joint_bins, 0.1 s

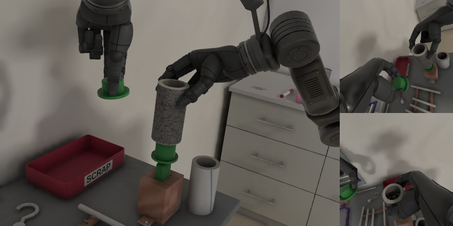R joints 52 5 -50 113 6 -91 101, 516 86 952, 32 67 -67, 90 -43 0, 49, tips 15 13 124, 24 76 125, 6 77 125, -10 40 60, -21 39 54. L joints 142 44 -141 95 -44 39 156, 543 213 998, 0 0 -100, -68 73 0, 27, tips 14 -25 124, 24 -67 125, 7 -68 125, -10 -43 56, -22 -42 50. Torso joints 226. Base. Camera 163 641 1188, 50 -78 -38, -82 -57 10

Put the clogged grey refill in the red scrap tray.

141 130 126 128 138 122 134 90 128 128 128 128 128 128 128 128 128 128 128 128 128 128 128 129 128 128 128 128 128 128 33 128 128 128 128 128 128 128 128 128 128 128 128 128 128 128 127 128 128 128
